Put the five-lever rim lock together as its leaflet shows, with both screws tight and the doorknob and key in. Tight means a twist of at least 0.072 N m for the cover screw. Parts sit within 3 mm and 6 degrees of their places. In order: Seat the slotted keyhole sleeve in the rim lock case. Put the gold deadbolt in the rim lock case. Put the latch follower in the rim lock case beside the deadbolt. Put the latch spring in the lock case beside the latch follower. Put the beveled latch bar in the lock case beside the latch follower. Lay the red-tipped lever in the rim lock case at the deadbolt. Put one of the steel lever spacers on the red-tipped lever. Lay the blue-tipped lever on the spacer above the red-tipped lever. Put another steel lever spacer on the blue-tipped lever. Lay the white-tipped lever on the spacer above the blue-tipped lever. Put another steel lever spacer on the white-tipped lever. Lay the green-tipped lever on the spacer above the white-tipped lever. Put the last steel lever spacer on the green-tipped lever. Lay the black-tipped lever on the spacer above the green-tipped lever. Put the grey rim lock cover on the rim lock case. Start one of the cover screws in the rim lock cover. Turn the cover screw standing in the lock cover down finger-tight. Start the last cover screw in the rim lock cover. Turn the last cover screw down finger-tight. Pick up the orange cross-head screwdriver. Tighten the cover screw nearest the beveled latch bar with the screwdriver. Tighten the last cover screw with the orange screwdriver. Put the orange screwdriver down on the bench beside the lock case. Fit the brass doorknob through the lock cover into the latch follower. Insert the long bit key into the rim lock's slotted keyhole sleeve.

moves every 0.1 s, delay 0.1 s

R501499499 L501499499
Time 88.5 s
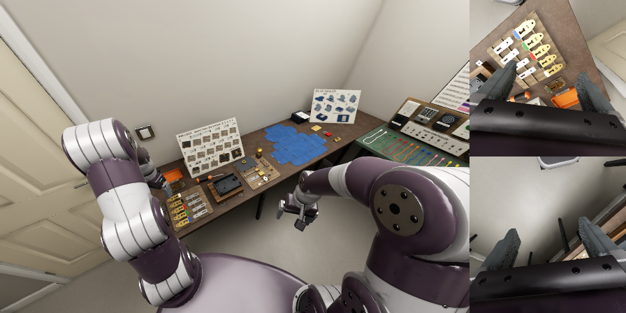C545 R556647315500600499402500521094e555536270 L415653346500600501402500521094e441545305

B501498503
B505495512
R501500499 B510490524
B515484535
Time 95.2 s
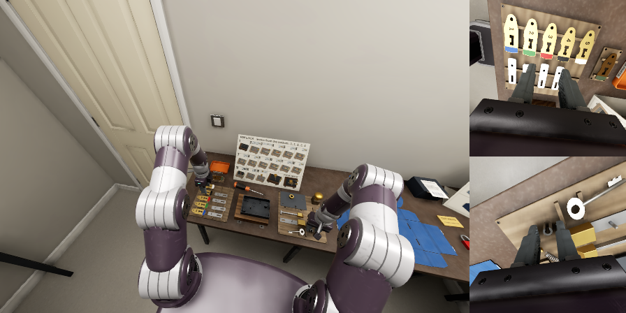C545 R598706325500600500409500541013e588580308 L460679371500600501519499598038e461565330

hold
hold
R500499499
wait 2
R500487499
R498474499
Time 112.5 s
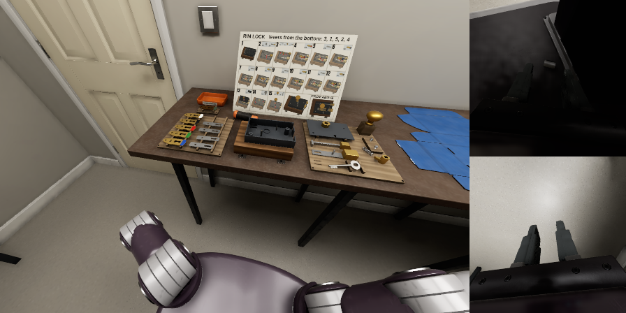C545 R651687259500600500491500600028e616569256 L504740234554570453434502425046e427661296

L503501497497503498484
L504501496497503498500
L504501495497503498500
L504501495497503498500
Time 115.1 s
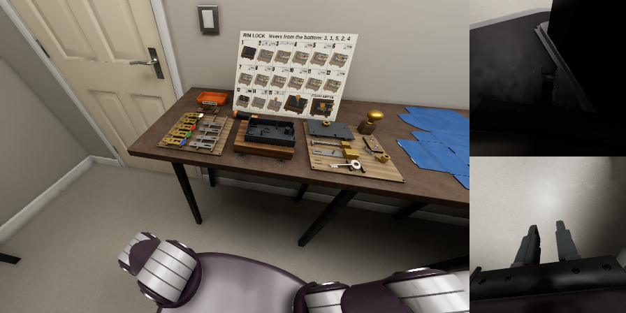C545 R651687259500600500491500600028e616568256 L509744228554561441426500432020e424673286

hold
L499496502
L497492504
L496490504
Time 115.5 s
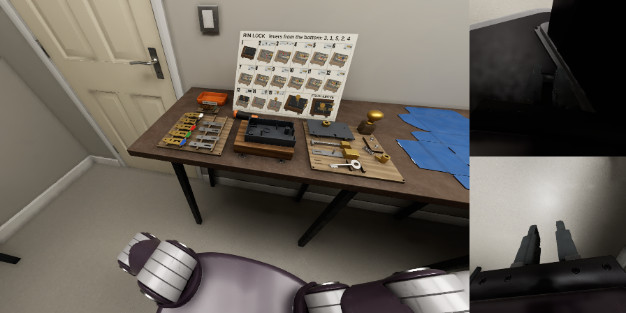C545 R651687259500600500491500600028e616568256 L508743229554561441426500432020e422672285

L496491504500499500500
L496494504501498501500
L496496504503497502500
L496496504503497502500
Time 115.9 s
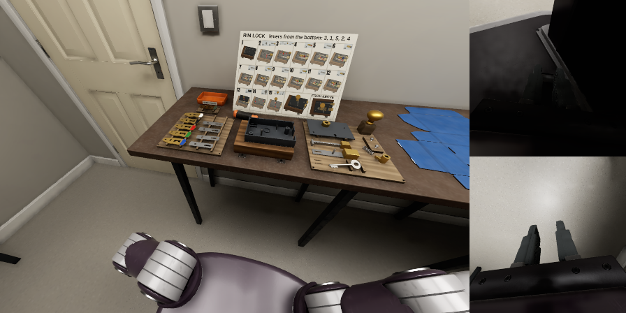C545 R651687259500600500491500600028e616568256 L507740231554562443428500431020e421668288

L496496505502497502500
L496497505503497502500
L496497504503498502500
L496496505503498501500
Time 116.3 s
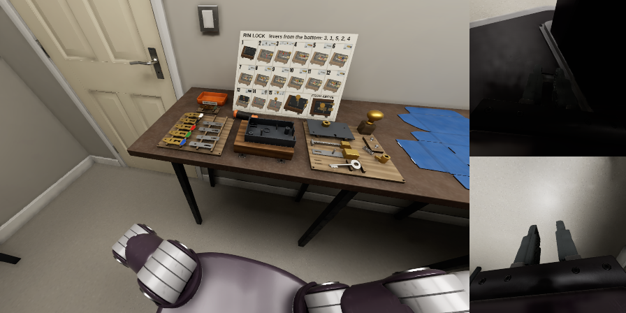C545 R651687259500600500491500600028e616568256 L505739233554567449431500428020e423664292

L495497505503497502500
Re499500500 L495497504502497502500e512483511
L497496503502497501500
L498497503
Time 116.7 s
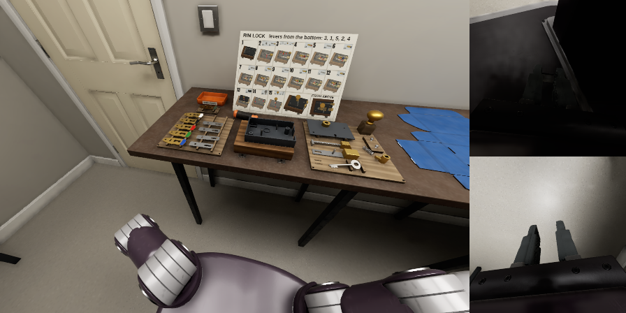C545 R651687259500600500491500600028e616569256 L503738235554570453433501425020e427658297

hold
L500500500
hold
hold
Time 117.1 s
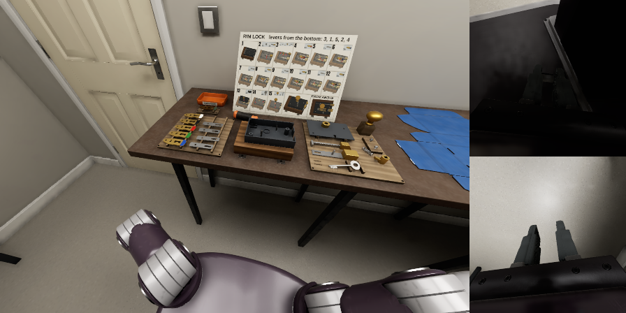C545 R651688259500600500491500600028e616569256 L503738235554571454434502425020e427658297

hold
R499497500 L500497500
R499492500e499498499 L500493500e500492499
R500487500e504486500 L499488500e500487499
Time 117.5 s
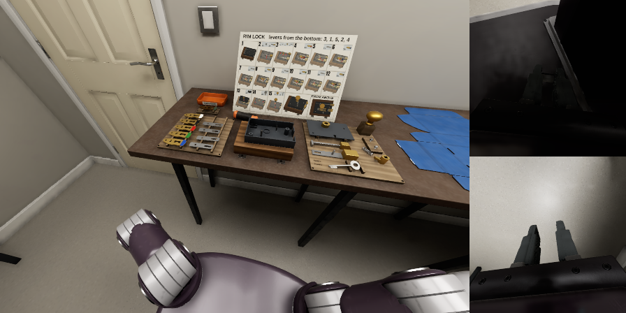C545 R651687259500600500491500600028e616569256 L503737235554571454434502425020e427658297

R500483500e505481501 L499483500e500483500
R500480500e503479501 L500479500e500479499
R500475500e501476500 L500476500e500476499
R500471500e499473500 L500473500e500474500
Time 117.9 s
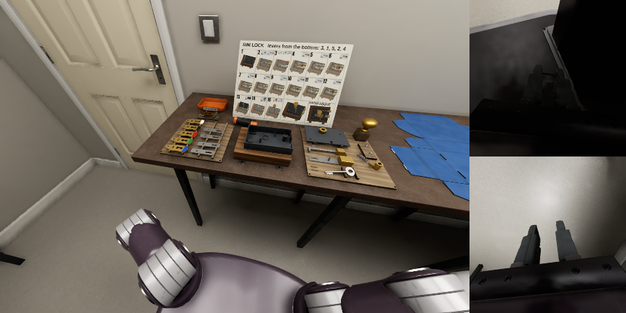C545 R652687259500600500491500600028e617568256 L503737235554571454434502425020e427657297

R499469500e497472500 L499470500e499473501
R499472500e498474500 L499472500e499474501
R499475500e500477500 L500475500e500476500
R500476500e500478500 L500477500e500477500
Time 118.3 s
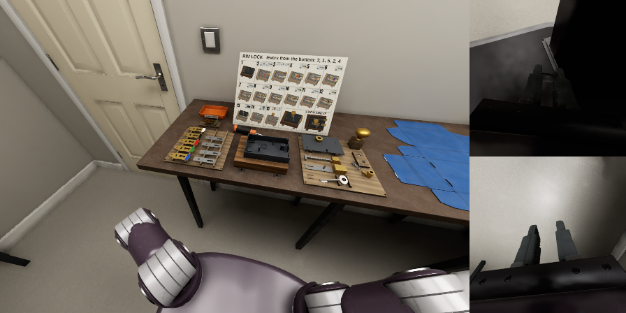C545 R651685259500600500491500600028e616566256 L503735235554571454434502425020e427656298

R500478500e501479500 L500479500e500479499
R500479500e501480500 L500479500e500479499
R500477500e500479500 L500478500e500478500
R499478500e500479500 L499478500e500479500
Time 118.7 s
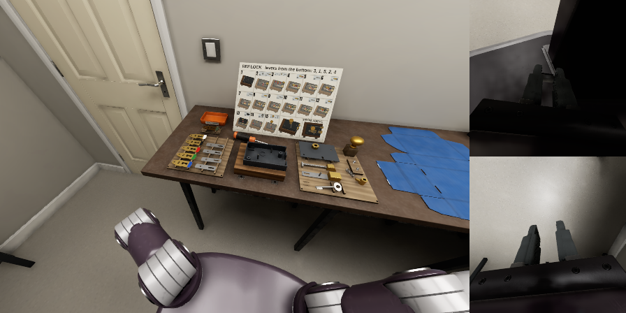C545 R651685259500600500491500600028e616568256 L503735235554571454434502425020e427657297

R499479500e500479500 L499479500e500480500
R500478501e500479500 L500478500e500479500
R500478500e501479500 L500479500e500479500
R499477500e500478500 L499478500e500479500
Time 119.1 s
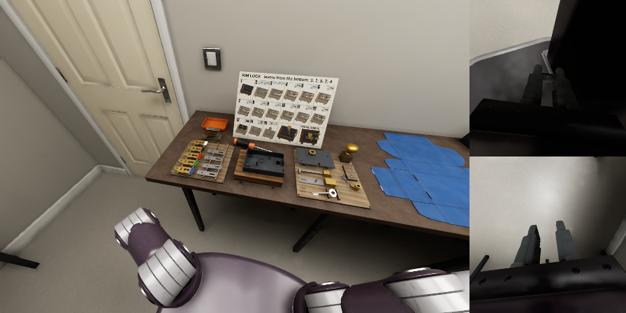C545 R652685259500600500491500600028e616567256 L503735235554571454434502425020e427656297

R499478500e500479500 L499478500e500478500
R499479500e501480500 L500479500e500479499
R500479500e501480500 L500479500e500480499
R500477500e500478500 L499478500e500478500
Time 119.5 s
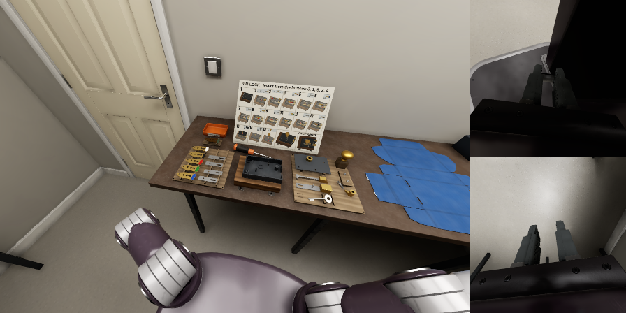C545 R652685259500600500491500600028e616567256 L503735235554571454434502425020e427656297

R499477500e500479500 L499478500e500478500
R499478500e500479500 L500479500e500479500
R499479500e501480500 L500480500e500480499
R499482500e502482501 L499482500e501481499
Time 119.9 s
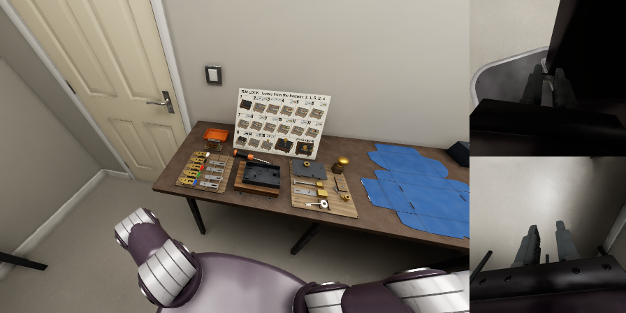C545 R652685259500600500491500600028e616567256 L503736235554571454434502425020e427656297

R499487500e503486501 L499487500e501485499
R499492501 L500492500e501491499
L500496500
R500498500
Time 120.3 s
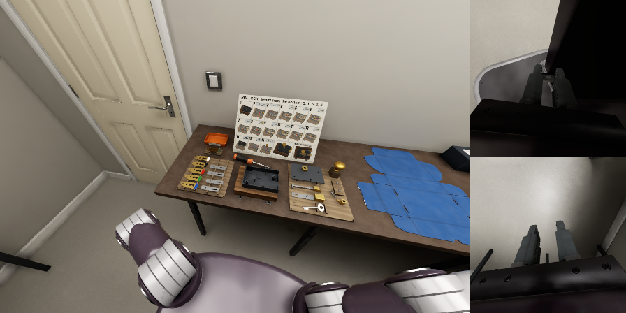C545 R651687260500600500491500600028e617568256 L503737235554571454434502425020e428657297

hold
hold
hold
R499498500
R499496500 L499496500
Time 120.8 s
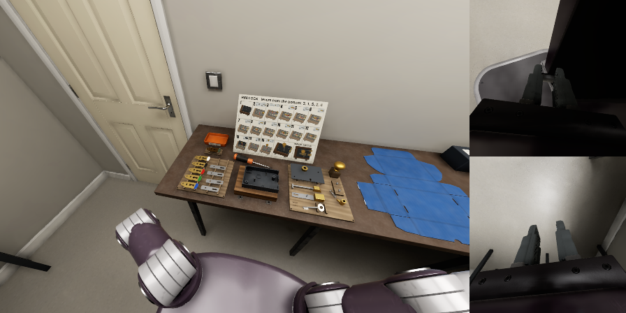C545 R651687259500600500491500600028e617568256 L503737235554571454434502425020e427657297

R499492500e500493500 L499492500e499493500
R499487500e500488500 L500487500e500488498
R499482500e500484500 L500483500e500483499
R499478500e499481500 L500479500e499481500
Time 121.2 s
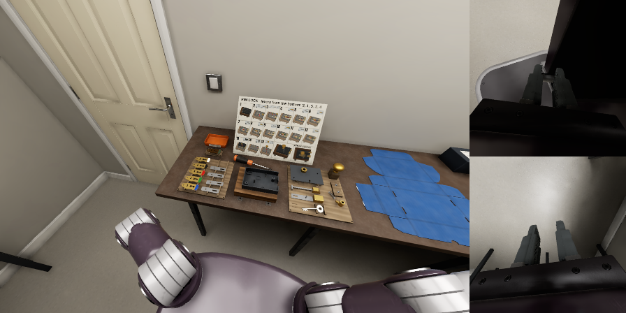C545 R651686259500600500491500600028e616567256 L503736235554571454434502425020e427656297

R499475500e498478500 L500475500e499478501
R499477500e499479500 L499477500e499479501
R499480500e500481500 L499480500e500481500
R500480501e500481500 L500481500e500481500
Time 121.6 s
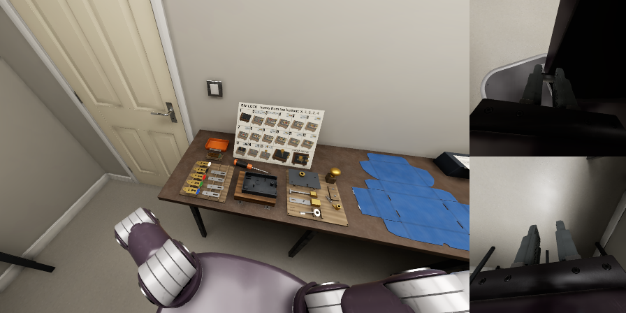C545 R651685259500600500491500600028e616566256 L503735235554571454434502425020e427656298

R500480501e501481501 L500481500e500481499
R499480500e501481500 L499480500e500480500
R499479500e500480500 L499479500e500479500
R499479500e500480500 L499480500e500480500
